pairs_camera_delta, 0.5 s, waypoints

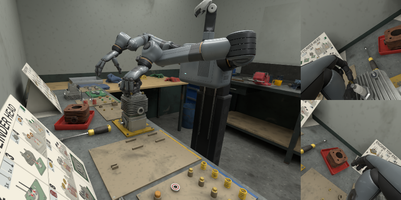R -243 -159 987, -1 95 31, -83 16 -53, 96, tips 17 -21 118, 30 113 120, 6 114 121, -19 114 117. L -85 -22 743, -3 95 30, 71 -19 68, 0, tips 17 -35 107, 25 -56 109, 6 -44 72, -13 -41 63. Base. Camera 379, 4 -95 -29

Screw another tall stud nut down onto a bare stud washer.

R: position x=+1 y=+0 z=+0 thumb thumb_x=+0 thumb_y=+0 thumb_z=+0 index index_x=+0 index_y=+0 index_z=+0 middle middle_x=+0 middle_y=+0 middle_z=+0 ring ring_x=+0 ring_y=+0 ring_z=+0 | L: position x=-3 y=+0 z=-1 rotation rx=-1.4 ry=+47.9 rz=+14.7 thumb thumb_x=+2 thumb_y=-8 thumb_z=-4 index index_x=-1 index_y=+10 index_z=-6 middle middle_x=+0 middle_y=+0 middle_z=-5 ring ring_x=+0 ring_y=+0 ring_z=-5 | base forward=+0 left=+0 turn_left=+0.0
